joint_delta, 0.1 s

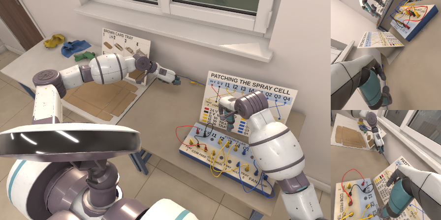R joints 75 43 -40 118 65 -83 12, 663 -109 228, -6 2 -100, 71 70 -3, 49, tips 21 11 154, 21 105 155, 9 55 93. L joints 108 59 -93 91 104 -35 -66, 831 289 137, 45 5 -89, -19 98 -3, 10, tips 24 -35 134, 26 -76 135, 8 -54 93. Torso joints 423. Base. Camera 85 -299 1084, 46 42 -78, 54 -83 -14

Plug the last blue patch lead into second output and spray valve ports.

R499500500499500501500500t500499500i500500500m500500500 L474457515424536504417494t500496500i501505500m500500500 B500500500
